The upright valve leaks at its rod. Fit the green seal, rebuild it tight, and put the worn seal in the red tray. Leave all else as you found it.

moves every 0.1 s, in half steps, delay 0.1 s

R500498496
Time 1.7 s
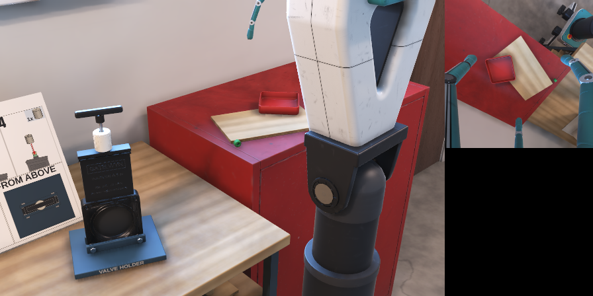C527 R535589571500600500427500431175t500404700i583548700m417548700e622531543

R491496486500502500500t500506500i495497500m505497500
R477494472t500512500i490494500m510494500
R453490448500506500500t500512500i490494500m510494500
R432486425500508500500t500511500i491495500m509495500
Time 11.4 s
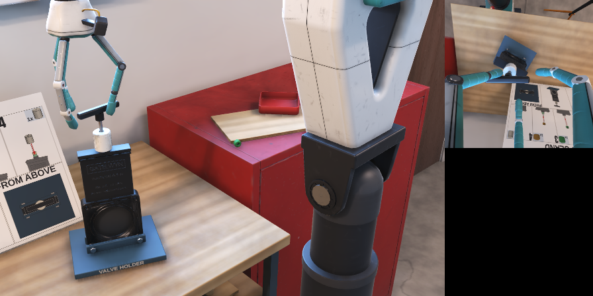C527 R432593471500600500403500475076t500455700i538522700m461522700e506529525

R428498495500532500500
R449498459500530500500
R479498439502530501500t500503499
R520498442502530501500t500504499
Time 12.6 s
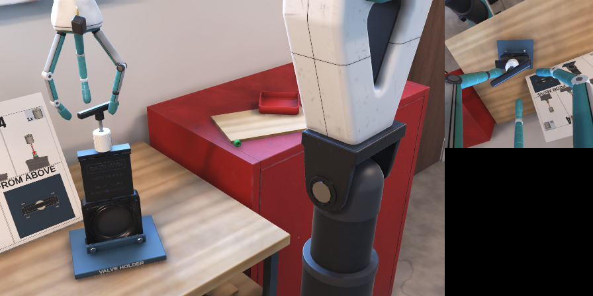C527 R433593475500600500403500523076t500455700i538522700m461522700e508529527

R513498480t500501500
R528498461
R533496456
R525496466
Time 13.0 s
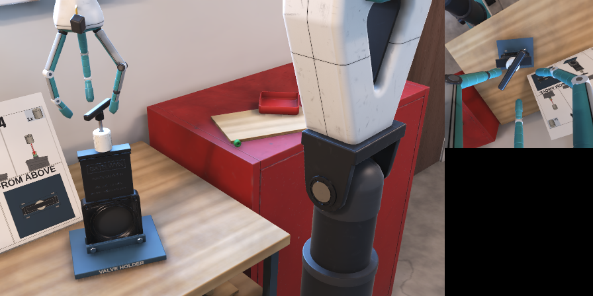C527 R434593474500600500404500527076t500456700i538522700m461522700e509529528

R513498480
hold
hold
hold
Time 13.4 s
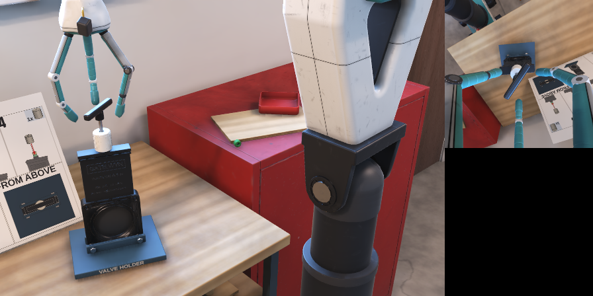C527 R437593471500600500404500527076t500456700i538522700m461522700e509529528

Rt500503500i497499500m503499500
Rt500505500i495497500m505497500
Rt500505500
Rt500505500i495497500m505497500
Rt500505500i495497500m505497500
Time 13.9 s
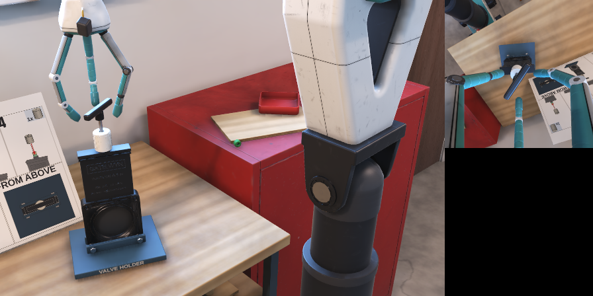C527 R437593470500600500404500527064t500462700i533519700m467519700e509529528

Rt500505500i495497500m505497500
Rt500505500i495497500m505497500
Rt500505500i495497500m505497500
Rt500505500i495497500m505497500
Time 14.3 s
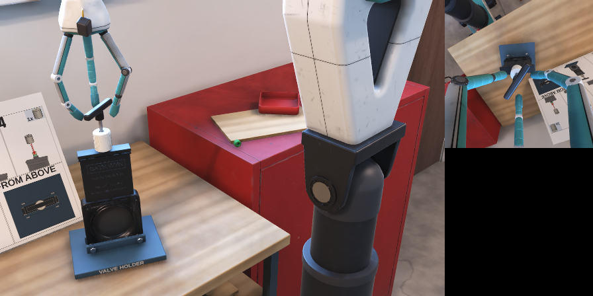C527 R437593470500600500404500527049t500469700i526515700m473516700e509529528

Rt500505500i495497500m505497500
Rt500505500i495497500m505497500
Rt500505500i495497500m505497500
Rt500505500i495497500m505497500
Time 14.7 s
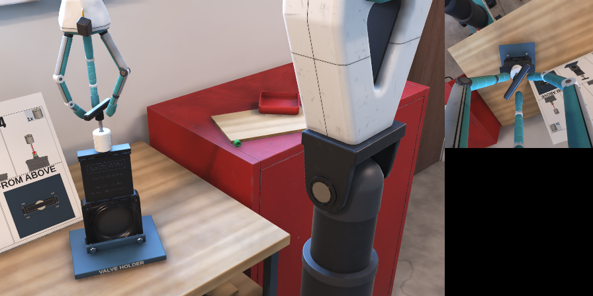C527 R437593471500600500404500527034t500475700i520511700m480512700e509529528

Rt500505500i495497500m505497500
Rt500505500i495497500m505497500
Rt500505500i495497500m505497500
Rt500505500i495497500m505497500
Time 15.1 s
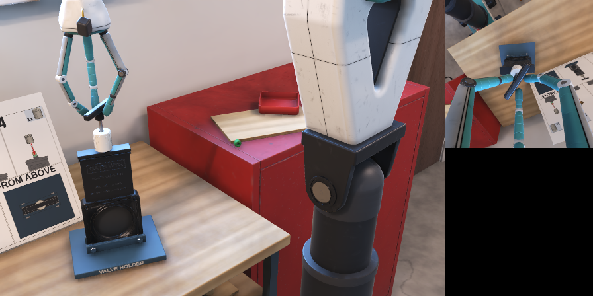C527 R437593471500600500404500527022t500481700i514508700m485508700e509529528

Rt500500499i495497500m505497500
Ri495497500m505497500
Ri494496499m506497499
Ri494496499m506497499
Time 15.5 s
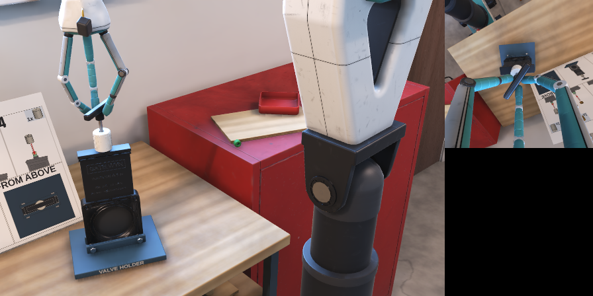C527 R437593471500600500404500527014t500480699i509506700m491505700e509529528

Rt500499500i494496499m501499499
Rt500502500i497497499m502498499
Rt500508498i492494496m508494496
Rt500513496i486490493m515491494
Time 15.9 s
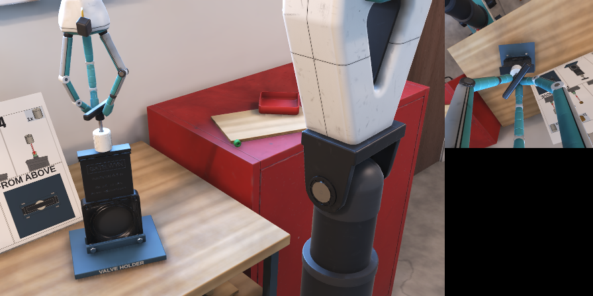C527 R437593470500600500404500527010t500480699i506504700m494504699e509529528

Rt500514495i484489491m516490492
Ri487489493m513490494
Ri489488493m513490493
Ri486489493
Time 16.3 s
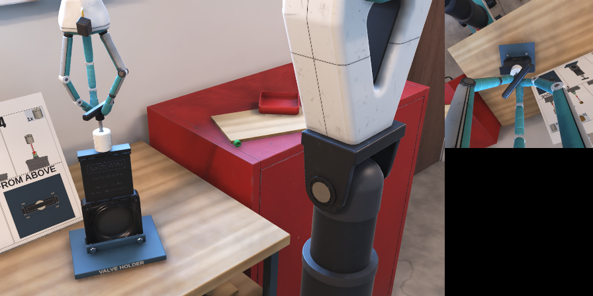C527 R437593471500600500404500527005t500482698i502504699m498503698e509529528

hold
R502494496
R502478496
R502456496t500510497i489491494m511492495
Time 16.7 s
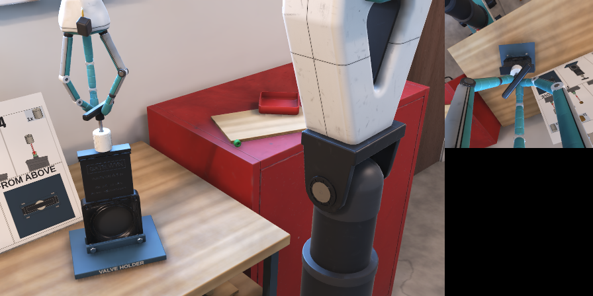C527 R437592471500600500404500527005t500482698i502504699m498503698e509529528

R508438502500502500500t500508498i491492495m509493496
R516434509t500508498m508494496
R533450520500506500500i492493496
R550468534501510498500i492493496
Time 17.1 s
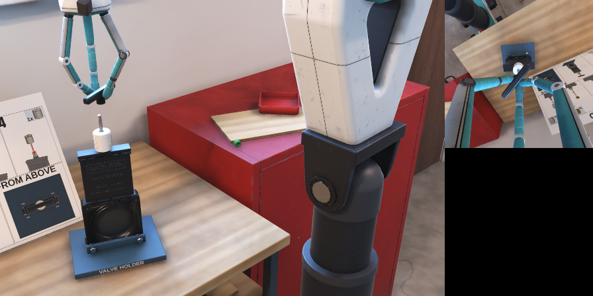C527 R439584471500600500404500528005t500481699i502504698m497503698e509525528

R576490550501514498500
R595504564501518498500
R611524576500524500500
R618544581500528500500
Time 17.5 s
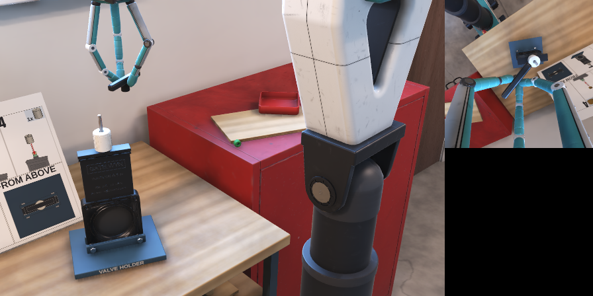C527 R451582480500600500407500536005t500481699i502504698m497503698e519524536

R610574575500530500500
R596602563499530497500
R573628546499530497500e594572532
R551644532501530498500e575576520
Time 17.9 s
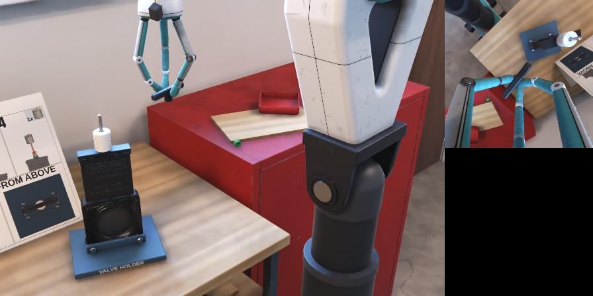C527 R470598493500600499415500553005t500481699i502504698m497503698e542535549

R534654521501528498500
R525660513501526498500
R521662511501526498500
R520662509502526501500t500510497i490492495m511493495
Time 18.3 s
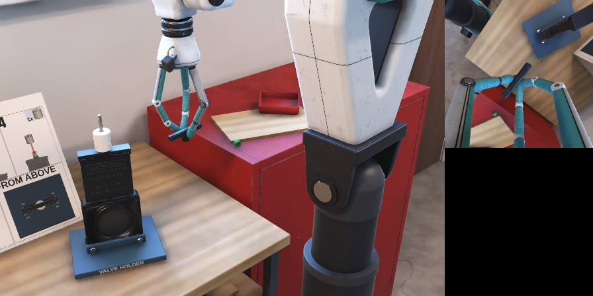C527 R474620496501600499423501564005t500481699i502504698m497503698e548545549

R520662509502526501500t500511497i488491494m513492494
R519658508502524501500t500513496i487490493m514491493e538582480
R514646508502522501500e534572480
R511628506501520503500e525560479
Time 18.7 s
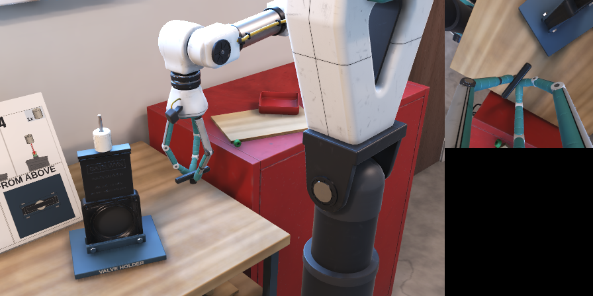C527 R477646498501600500433501574005t500482699i502503698m497502698e553560546

R508600502501516503500e518546483
R504574500
R501550498502506501500t500510497i490492495m512493495
R502534496t500508498i492493497m509494496
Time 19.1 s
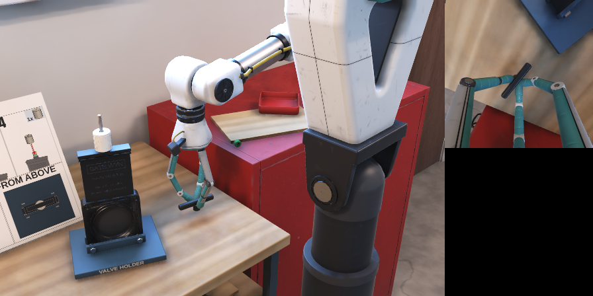C527 R479664499501600500440501580005t500481699i502503698m497502698e556569542

R499518497
Ri492493496
R499502497499500502500
hold
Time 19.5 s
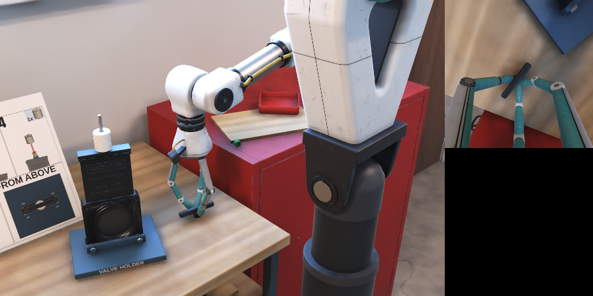C527 R479666499500600500440500580005t500481699i502503698m497502698e556571541

R501498498
hold
Rt500504499i496497498m505497498
Rt500501500i500500501m501500500
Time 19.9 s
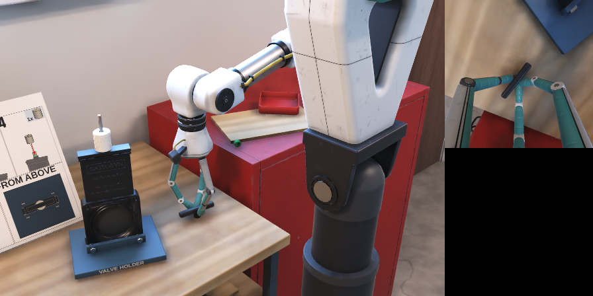C527 R479667499500600500440500580005t500481699i502503698m497502698e556571541

Rt500499500i501500500m499500500
Rt500498500i501500500m498500500
Ri502501499m498501499
Rt500498500i502501500m498501500
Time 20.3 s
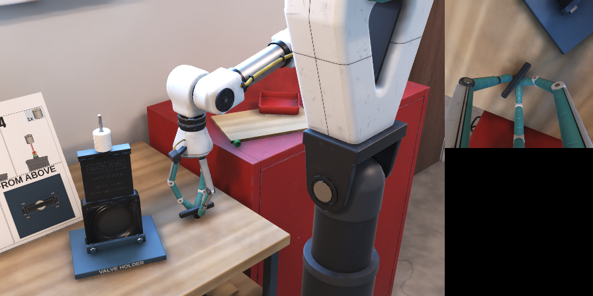C527 R479666499500600500440500580010t500478699i504504699m494503699e556571541

Rt500492500i511506500m489507500
Rt500487500i519509501m482510501
Rt500491500
Rt500497500
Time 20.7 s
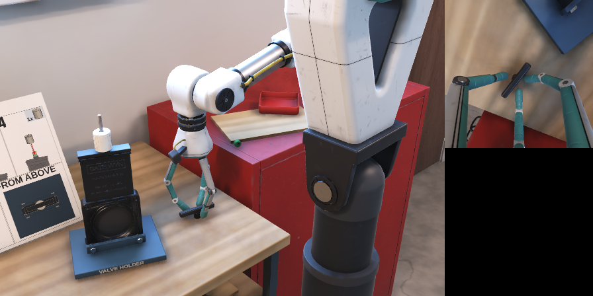C527 R479666499500600500440500580043t500466699i522513700m478513699e556571541

Rt500502500m497502500
Rt500504500i501501500
R499488497t500504500
R499470497
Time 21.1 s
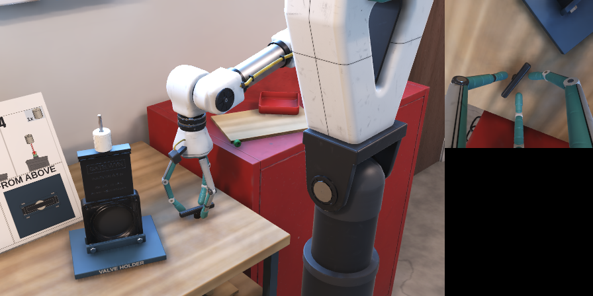C527 R479666499500600500440500580045t500470699i524515700m475515699e556571541

R499444497500504500500
R502418496500510500500
R497394496500514500500e498454521
R496376495501518498500
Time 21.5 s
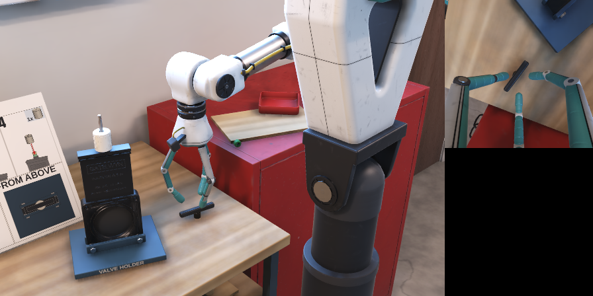C527 R479655499499600500444500583045t500471699i525515700m475515699e557566544

R491364491501518498500
R487358486501520498500
R483352484501520498500e473436517
R482348483501522498500e466428516
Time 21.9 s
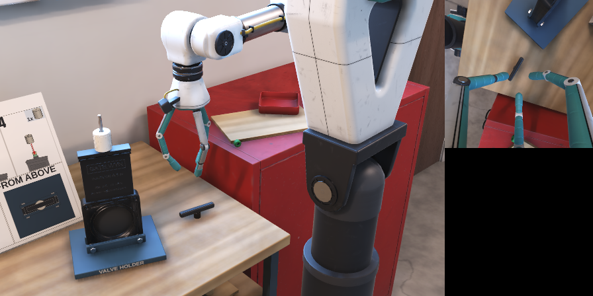C527 R477636498500600500452500587045t500471699i525515700m475515699e555560546

R478346481500522500500
R476344481500522500500
R469348474500524500500
R455352465499526497500e431408493
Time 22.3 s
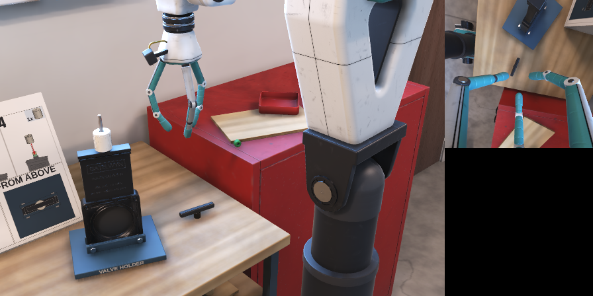C527 R473608495499600500464499593045t500471699i525515700m475515699e547545548

R438368451499526497500e415392481
R419386436499528497500e400400467
R401412422501526498500e389426449
R388438413500526500500e380454431
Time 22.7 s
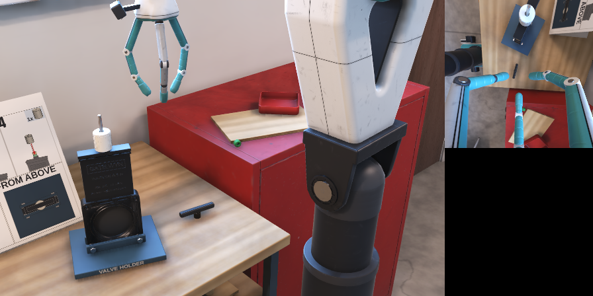C527 R461589487500600500479500598045t500471699i525515700m475515699e531530544

R383462410500524500500e386468425
R388484413500522500500e397480422
R407504428499520502500e417494430
R433520448501518503500e445508450
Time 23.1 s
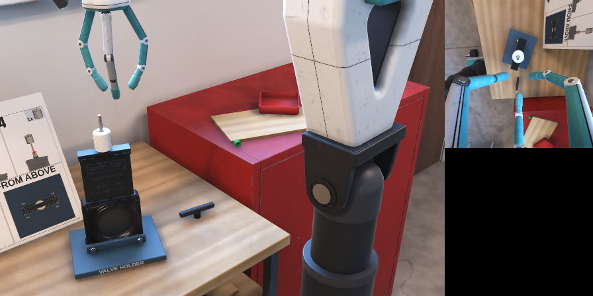C527 R445585475501600500490500600045t500471699i525515700m475515699e516526534

R461528468
R483522484
hold
R499502497499502502500
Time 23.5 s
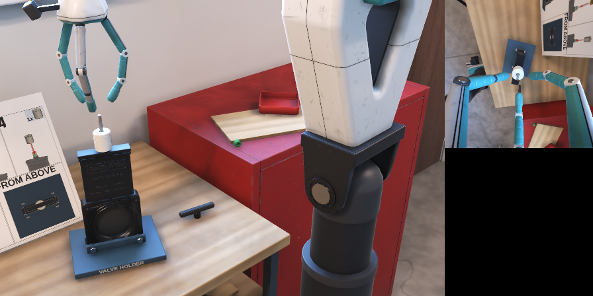C527 R438588470500600500497500600045t500471699i525515700m475515699e508527527

hold
hold
R500518496
R501536494
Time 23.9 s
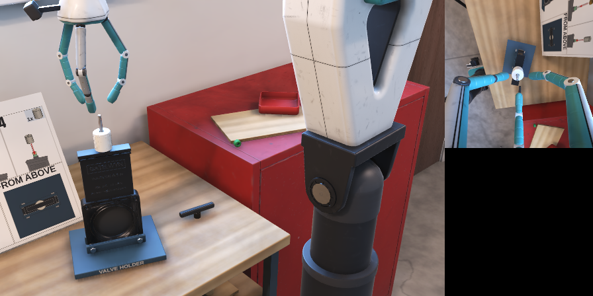C527 R438589470500600500498500600045t500471699i525515700m475515699e508528528

R501560494
R500570496
R500572496
R500566496
